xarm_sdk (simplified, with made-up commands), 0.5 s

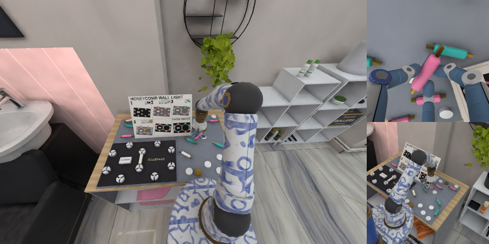R 509 9 80, -1 -1 -100, 77 64 -1, 21, tips 0 -20 146, 15 10 145, -14 10 145. Base. Head -4 47. Camera 19 145 748, 68 -5 -73, -7 -100 0
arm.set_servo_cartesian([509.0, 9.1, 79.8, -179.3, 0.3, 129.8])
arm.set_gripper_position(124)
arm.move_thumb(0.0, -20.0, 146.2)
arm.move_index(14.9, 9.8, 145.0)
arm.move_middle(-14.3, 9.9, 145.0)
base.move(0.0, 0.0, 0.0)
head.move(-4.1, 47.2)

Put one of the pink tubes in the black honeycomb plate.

arm.set_servo_cartesian([428.5, 102.9, 80.2, -178.1, 0.2, 125.1])
arm.set_gripper_position(36)
arm.move_thumb(0.0, -14.1, 144.1)
arm.move_index(11.4, 6.2, 143.1)
arm.move_middle(-12.3, 5.9, 142.9)
base.move(-0.1, 0.0, 0.0)
head.move(-4.2, 47.1)
